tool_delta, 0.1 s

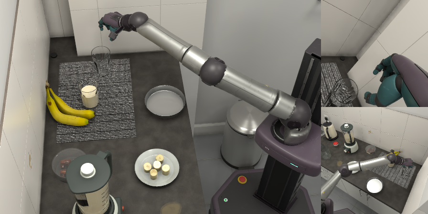R -212 1361 1538, -25 94 24, -69 -35 64, 29, tips 15 16 124, 15 77 126, 7 43 74, -10 40 66, -22 39 60. Camera 1593, 1 77 64, 100 -1 0

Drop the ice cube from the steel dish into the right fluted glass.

R499500498500500500500t500500500i500500500m500500500r500500500l500500500
